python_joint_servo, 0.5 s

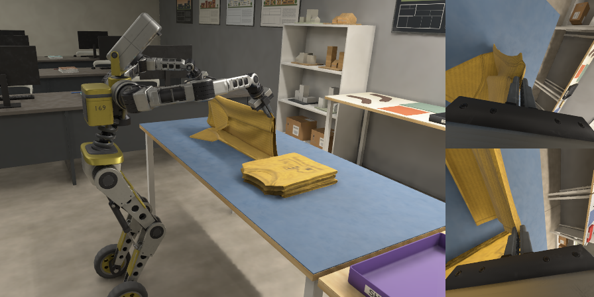R joints 106 41 -104 67 -93 58 -65, 673 -300 235, 59 3 -81, 80 4 59, 4. L joints 111 49 -110 78 -96 58 125, 638 328 235, 60 3 -80, 80 4 60, 5. Torso joints 377. Base. Camera -315 -1735 646, 43 84 -32, 89 -45 3
right.servo_j([1.845, 0.723, -1.812, 1.161, -1.615, 1.015, -1.138])
right.gripper.move(0.004)
left.servo_j([1.942, 0.852, -1.920, 1.359, -1.672, 1.015, 2.186])
left.gripper.move(0.005)
torso.move(0.377)
base.move(0.000, 0.000, 0.000)

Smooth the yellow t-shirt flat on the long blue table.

right.servo_j([1.836, 0.867, -1.855, 1.432, -1.748, 0.953, -0.965])
right.gripper.move(0.000)
left.servo_j([1.934, 0.984, -1.956, 1.599, -1.817, 0.974, 2.342])
left.gripper.move(0.000)
